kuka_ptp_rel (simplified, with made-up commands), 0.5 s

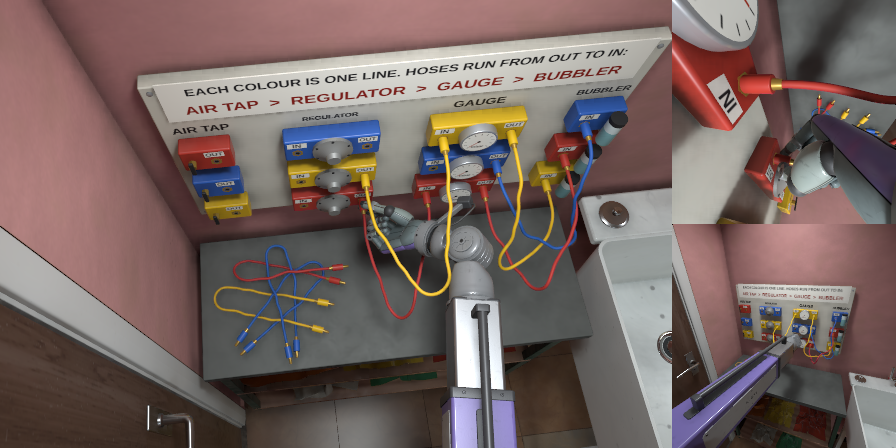R joints 17 86 124 58 -64 110, 787 -45 241, 76 63 12, 1 17 -99, 0, tips 11 46 119, 15 68 123, 7 33 70, -8 28 64, -17 31 56. Torso joints 687. Base. Camera 327 128 1277, 38 -9 -92, -24 -97 0

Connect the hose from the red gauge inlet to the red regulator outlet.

PTP_REL {A1 0.42, A2 -0.20, A3 -12.2, A4 0.19, A5 -0.24, A6 -0.46}
SET_base({forward 0.3, left 0.0, turn_left 0.00})
